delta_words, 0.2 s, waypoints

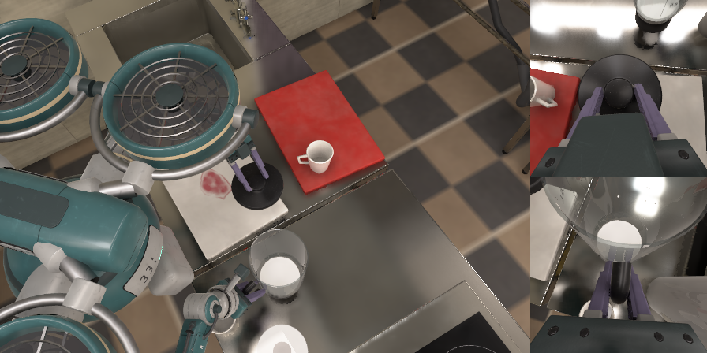R -105 1052 234, 39 85 35, 68 0 -74, 18. L -110 1055 531, 35 83 -43, -77 -1 -64, 50. Camera 1204, -7 89 46, 100 8 0

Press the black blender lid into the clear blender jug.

R right 25 up 9 away 11 tipaway 1 tipright 2 close 18 L right 35 up 41 near 10 cw 5 close 9
